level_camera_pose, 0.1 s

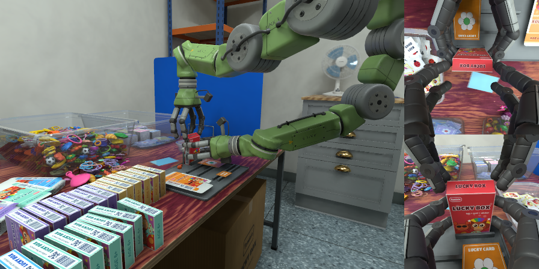R -26 211 803, -81 20 55, 56 0 83, 59, tips 18 -37 146, 18 38 146, -18 37 146, -18 -37 146. L -46 162 817, 1 100 -1, -54 0 -84, 65, tips 18 41 147, 18 -41 147, -18 -41 147, -18 41 147. Base. Camera 269, 0 20 98, 100 -1 0
R493553451419520555556500583059t500500500i500500500m500500500r500500500 L489541454501600499446500416065t500500500i500500500m500500500r500500500 B500500500

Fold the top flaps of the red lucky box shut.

R493553451419520555556500583044t500503499i500496499m500496499r500504499 L489541454501600500446500416064t500498500i500502500m500502500r500498500
